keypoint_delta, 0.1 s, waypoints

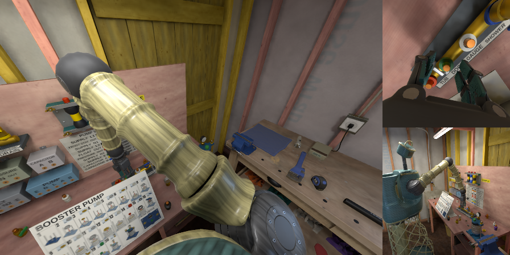R -423 740 508, 1 100 0, 91 -1 -41, 56. Base. Head -49 35. Camera 821, 0 58 81, 100 0 0

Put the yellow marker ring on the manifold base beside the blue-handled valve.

R540430520504500508496500492 B500500500 E504500
